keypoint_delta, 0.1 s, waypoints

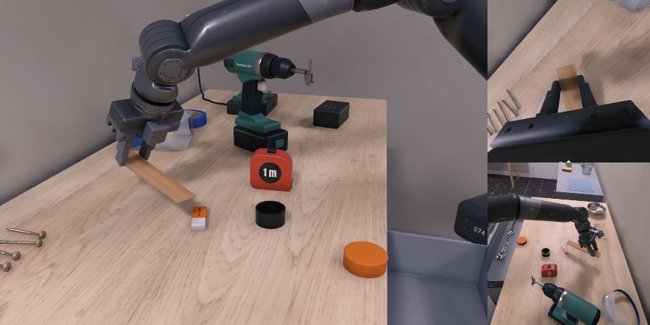R -199 267 696, -40 84 37, 73 5 68, 35. Camera 1244, 0 38 93, 100 1 0

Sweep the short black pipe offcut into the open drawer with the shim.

R544495487477486478441484482
